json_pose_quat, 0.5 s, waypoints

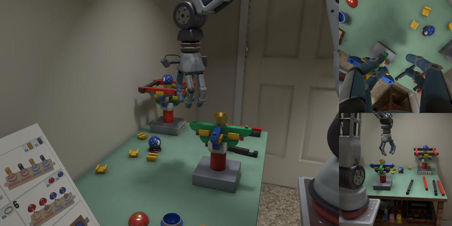R 739 -128 1024, 0 0 -100, 63 -78 0, 46, tips 18 -31 146, 18 31 146, -18 30 146, -18 -30 146. Base. Camera 494 672 1263, 35 -88 -32, -93 -36 -2
{"arm": {"position": [0.739, -0.128, 1.024], "rotation": [0.002, 0.944, 0.331, -0.002], "gripper": 0.046, "thumb": [0.018, -0.031, 0.146], "index": [0.018, 0.031, 0.146], "middle": [-0.018, 0.030, 0.146], "ring": [-0.018, -0.030, 0.146]}, "base": [0.000, 0.000, 0.000]}

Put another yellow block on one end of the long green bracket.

{"arm": {"position": [0.854, -0.141, 0.911], "rotation": [0.001, 0.991, 0.136, 0.002], "gripper": 0.048, "thumb": [0.018, -0.032, 0.146], "index": [0.018, 0.032, 0.146], "middle": [-0.018, 0.032, 0.146], "ring": [-0.018, -0.032, 0.147]}}
